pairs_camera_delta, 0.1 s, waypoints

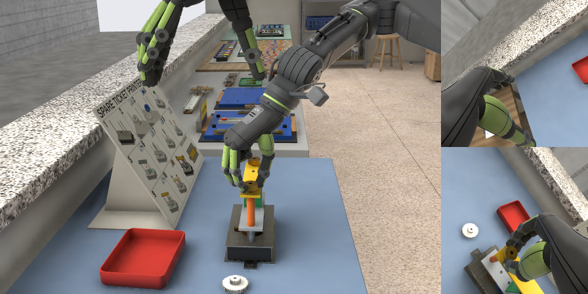R 52 64 902, 4 94 34, -95 14 -28, 17, tips 15 29 124, 24 62 126, 6 59 125, -10 41 57, -22 41 52. L -17 -84 557, 3 94 33, 100 -2 -6, 96, tips 15 12 123, 21 -106 124, 4 -106 125, -13 -107 122, -28 -104 102. Base. Camera 513, -3 -94 -33

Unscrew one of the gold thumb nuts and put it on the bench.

R: position x=+0 y=+0 z=+1 rotation rx=-0.9 ry=-22.0 rz=-7.6 grip=-14 thumb thumb_x=+1 thumb_y=+18 thumb_z=-6 index index_x=-2 index_y=-11 index_z=-4 middle middle_x=-1 middle_y=-9 middle_z=-4 ring ring_x=+0 ring_y=+1 ring_z=-1 little little_x=+0 little_y=+0 little_z=+0 | L: position x=+0 y=+0 z=+0 rotation rx=+0.0 ry=+0.0 rz=+0.1 | base forward=+0 left=+0 turn_left=+0.0
